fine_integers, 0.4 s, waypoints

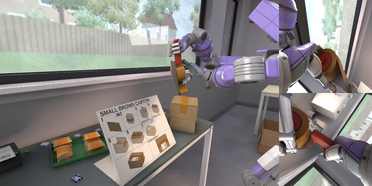R 679 -18 515, 96 -8 -27, -1 95 -32, 0, tips 35 66 101, 20 39 69, 5 36 67, -9 34 62. L 596 -68 395, 94 27 -21, -34 59 -73, 96, tips 15 25 115, 21 -118 117, 4 -116 120, -13 -117 116. Base. Camera 693 877 477, 14 -97 -22, -99 -15 2
67917,-1803,51505,-2349,18382,-2886,0,3483,6568,10071,2009,3865,6922,534,3644,6677,-941,3436,6235,59629,-6757,39487,-9631,15268,-4003,9600,1510,2458,11540,2108,-11808,11742,399,-11565,12020,-1251,-11714,11599,0,0,0

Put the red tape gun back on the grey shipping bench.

67827,-1832,51586,-2427,18455,-3124,0,3383,6868,9971,1923,4671,5218,511,4454,6110,-1125,4211,4815,59727,-6885,39631,-9645,15270,-3993,9600,1503,1935,11932,2108,-11827,11651,401,-10806,12438,-1247,-10645,12138,2,-8,-3
